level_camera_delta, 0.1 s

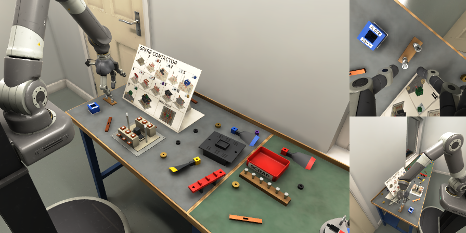R -341 741 1232, 1 100 5, 22 -5 97, 38, tips 0 -32 176, 30 125 157, 0 30 178, -30 123 159. Base. Camera 831, -1 60 80, 100 1 0

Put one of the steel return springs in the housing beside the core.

R499511497500500500489t500506500i500500500m500494500r500502498
